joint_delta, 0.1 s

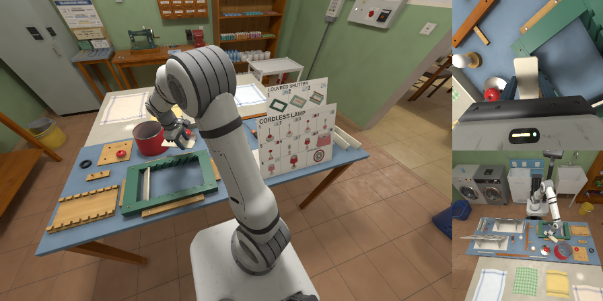R joints -23 27 101 -15 59 -25, 549 155 126, 1 -23 -97, -83 54 -14, 45. Torso joints 487. Base. Camera -2 125 656, 63 -21 -75, -32 -95 0

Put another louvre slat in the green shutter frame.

R398502500440587791490 B500500500
